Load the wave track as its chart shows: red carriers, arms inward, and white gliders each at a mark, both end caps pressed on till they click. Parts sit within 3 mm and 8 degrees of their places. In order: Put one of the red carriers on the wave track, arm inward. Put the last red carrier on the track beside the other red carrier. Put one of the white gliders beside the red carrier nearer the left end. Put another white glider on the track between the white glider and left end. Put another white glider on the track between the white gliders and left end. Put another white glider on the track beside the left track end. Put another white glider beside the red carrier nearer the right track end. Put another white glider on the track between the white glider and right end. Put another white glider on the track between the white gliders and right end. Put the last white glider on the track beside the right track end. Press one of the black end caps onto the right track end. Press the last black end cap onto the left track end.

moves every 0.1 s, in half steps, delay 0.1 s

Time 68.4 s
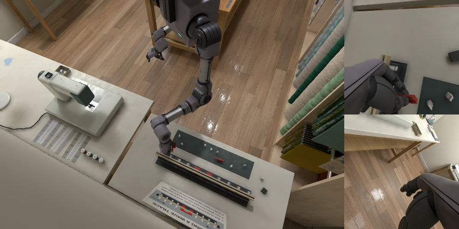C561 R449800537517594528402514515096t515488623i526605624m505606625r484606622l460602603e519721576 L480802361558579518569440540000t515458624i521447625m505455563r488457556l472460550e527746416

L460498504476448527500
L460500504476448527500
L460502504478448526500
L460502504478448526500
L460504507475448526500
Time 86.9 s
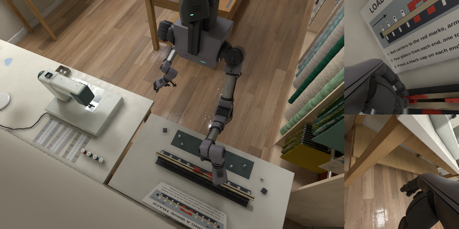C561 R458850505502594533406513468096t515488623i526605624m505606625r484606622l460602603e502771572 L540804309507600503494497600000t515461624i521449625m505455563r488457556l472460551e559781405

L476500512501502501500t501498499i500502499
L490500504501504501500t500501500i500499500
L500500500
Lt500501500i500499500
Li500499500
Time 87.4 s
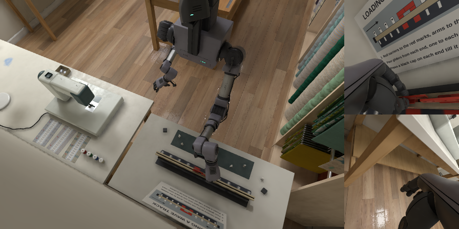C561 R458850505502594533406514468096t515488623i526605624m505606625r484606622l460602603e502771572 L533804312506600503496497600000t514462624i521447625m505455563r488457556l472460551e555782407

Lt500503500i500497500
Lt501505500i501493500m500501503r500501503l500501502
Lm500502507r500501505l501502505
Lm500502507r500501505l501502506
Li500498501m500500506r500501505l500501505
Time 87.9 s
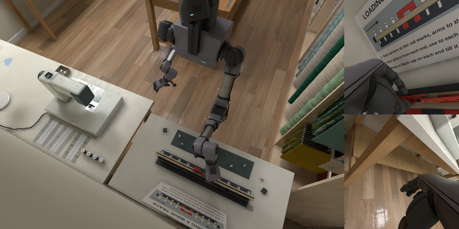C561 R458850505502594533406514468096t515488623i526605624m505606625r484606622l460602603e502771572 L534804312506600503496497600003t515467624i521441625m505456566r488458559l473461553e555782407

Lm500500505r500501505l500500503
Li500499500l500500502
L500496500t500500501m500500502
L501478501
L505462509497500500500
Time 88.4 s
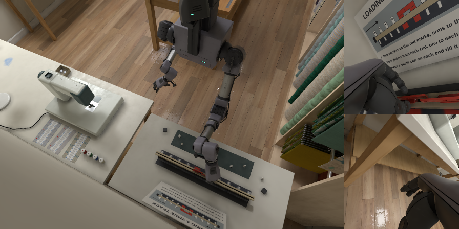C561 R458850505502594533406514468096t515488623i526605624m505606625r484606622l460602603e502771572 L534803312506600504496497600005t515468624i522439625m505457574r489460565l473462559e555782407

L518476540494498500500
L537506578493498501500
L546526599491498503500
L550530604491498503500
L547530601491500503500
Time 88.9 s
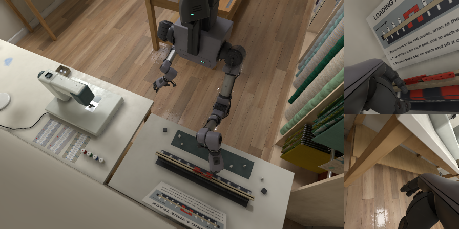C561 R458850505502594533406514468096t515488623i526605624m505606625r484606622l460602603e502771572 L540801326506600498495503600005t515468625i522439625m505457574r489460566l473462559e562790419

L546532599491500503500
L545538595491498503500
L542544586491498503500
L529546560493498501500
L514542533
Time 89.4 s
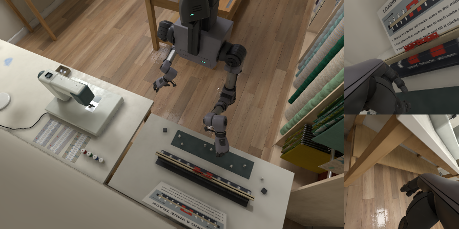C561 R458850505503594533406514468096t515488623i526605624m505606625r484606622l460602603e502771572 L552810351504599488493512599005t515468625i522439625m505457574r489460566l473462559e578799449

L505526512499500501500
hold
hold
L500500500
L499502501
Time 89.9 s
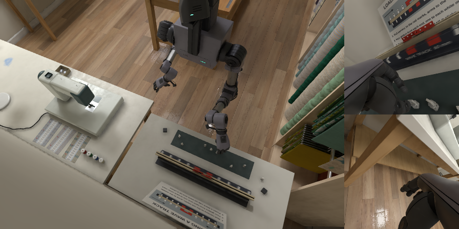C561 R458850505502594533406514468096t515488623i526605624m505606625r484606622l460602603e502771572 L554816356503599486493514599005t515468625i522439625m505457574r489460566l473462559e581799456

L499512501
L500520500t500497500i500501500
L500522500t500494500i500504500
L500520500t500494500i500504500
L500514500t500494500i500505500
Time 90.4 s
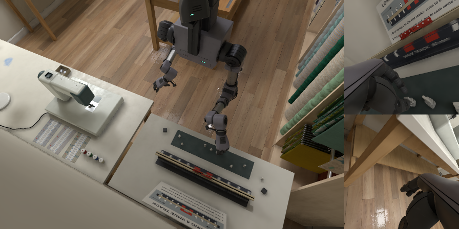C561 R458850505502594533406514468096t515488623i526605624m505606625r484606622l460602603e502771572 L554820356503599487493514599000t515464625i522441626m505457574r489460566l473462559e581799458

L500504500t500494500i500505500
Li500505500
Lt500497499i500502500
Lt501493497i500505497m500500499
L500496500t501489496i499509496m500500497r500500497l500500498
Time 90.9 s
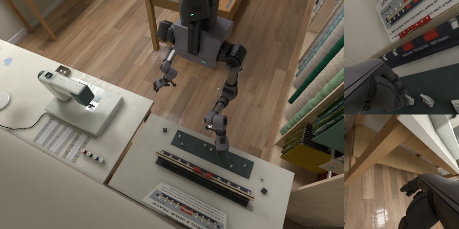C561 R458850505502594533406514468096t515488623i526605624m505606625r484606622l460602603e502771572 L554821356503599487493514599000t515460625i521445626m505457574r489460566l473462559e581799458

L500474500t501489496i499510496
L503448494m500500497r500500497l500500497
L522438468t502490497m500500497r500500497
L542444439t503491497m500500497l500500498
L561464416m500500497r500500497l500500498
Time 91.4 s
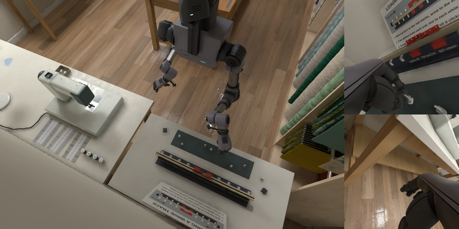C561 R457850505502594533406514468096t515488623i526605624m505606625r484606622l460602603e502771572 L556811351503599486493514599000t514458624i521445625m505457569r489460561l473462556e584799452

L570482402
L574492398m500500497r500499497l500499498
L576492397
L573492396m500500497r500499498l500499498
L573494396
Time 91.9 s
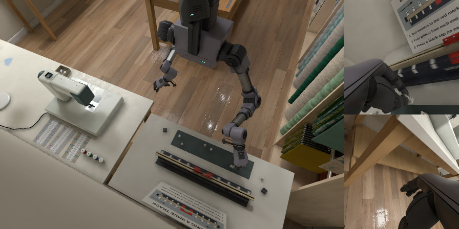C561 R458850505503594533406514468096t515488623i526605624m505606625r484606622l460602603e502771572 L576806326503599487493513599000t514458624i521445625m505456565r488459557l473461553e610785427

L573494396
L574494398i499510496m500499499r500499499l500499499
L573494399499498499500
L570494396
L550496398
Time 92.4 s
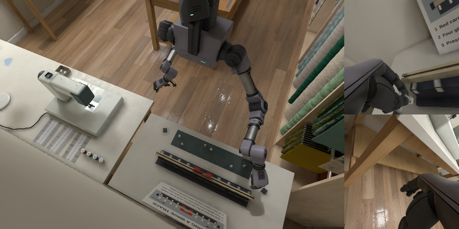C561 R458850505502594533406514468096t515488623i526605624m505606625r484606622l460602603e502771572 L596804298503599488492512599000t514458624i521446625m505456563r488457556l472460551e613773409

L525498406
L494502438
L471502475
L475506496
hold
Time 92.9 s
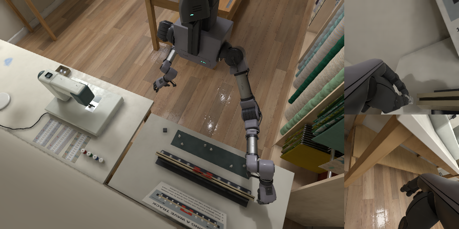C561 R458850505502594533406513468096t515488623i526605624m505606625r484606622l460602603e502771572 L599803282503599487492513599000t514458624i521446625m505456563r488457556l472460551e597766393

hold
hold
hold
hold
L497500506497496500500
L491500511497492500500
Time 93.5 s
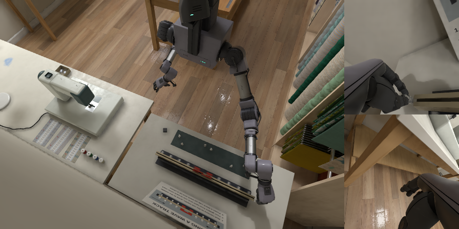C561 R458850505502594533406514468096t515488623i526605624m505606625r484606622l460602603e502771572 L598804282503599487492513599000t514458624i521446625m505456563r488457556l472460551e596767393

L487502512497494500500
L484502509
L477500511
L467500517t504490497
L444502528
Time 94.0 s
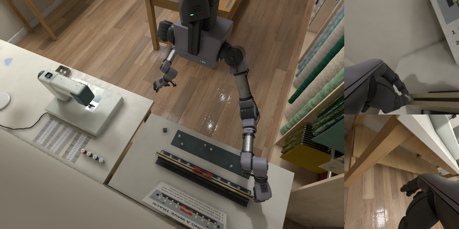C561 R458850505502594533406514468096t515488623i526605624m505606625r484606622l460602603e502771572 L594804284504599485488516598000t514458624i521446625m505456563r488457556l472460551e596770396

L425502537
L412502544
L409500546
L408500548
L405500548
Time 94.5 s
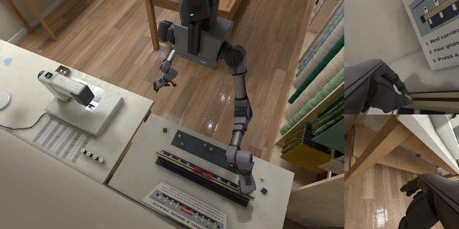C561 R458850505502594533406514468096t515488623i526605624m505606625r484606622l460602603e502771572 L575804294504599485488516598000t515458625i521446625m505456563r488457556l472460551e588779403

L406500546
L412500544503502500500
L431500534503512500500
L448500526500522500500t502493497i499508497
L475502515500522500500t501497499i500503499
